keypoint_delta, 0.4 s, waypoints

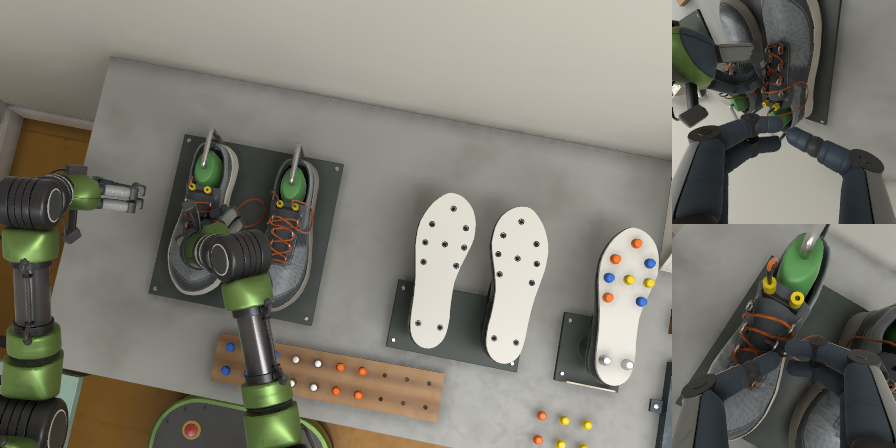R -244 1353 189, -7 87 50, 92 -14 37, 5, tips 0 -13 130, 12 10 130, -12 9 130. L -360 1266 225, 65 75 12, -73 57 38, 3, tips 0 11 130, 12 -9 130, -12 -9 131. Base. Camera 1452, -1 99 13, 100 1 0

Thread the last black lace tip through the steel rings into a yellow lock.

R499488493506499502497501498t500501500i500500500m500500500 L500500500496503502502498499t500500500i500499500m500501500 B500500500
